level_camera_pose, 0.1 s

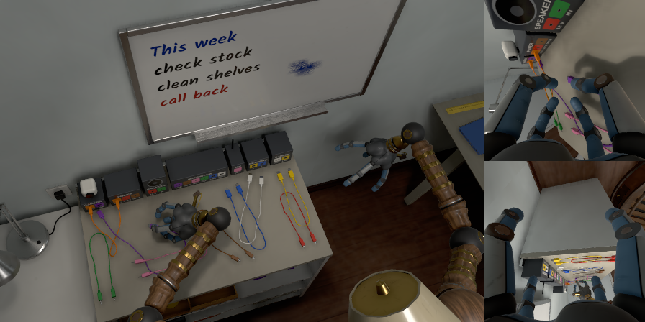R 531 1660 870, -50 86 -6, -52 -36 -77, 195, tips 0 -110 179, 109 0 179, 0 109 179, -109 0 179. L -232 1690 634, -77 61 16, 57 56 60, 42, tips 0 31 178, 31 0 179, 0 -31 179, -31 0 179. Base. Camera 1755, 4 88 47, 100 -4 0
R633915467450586494448464423195t500500500i500500500m500500500r500500500 L442923409423561516557556560042t500500500i500500500m500500500r500500500 B500500500

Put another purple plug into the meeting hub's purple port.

L441923409423561516557556560042m500500499
